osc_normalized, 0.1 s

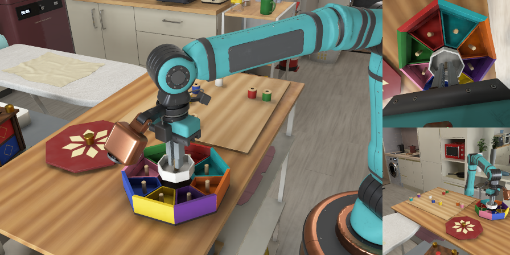R 592 488 76, 0 0 -100, -96 27 0, 9. Base. Camera 288 1107 579, 34 -79 -52, -93 -38 -2

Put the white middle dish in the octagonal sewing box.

[-0.001, 0.000, -0.017, 0.000, 0.000, 0.000, 1.00, 0.000, 0.000, 0.000]
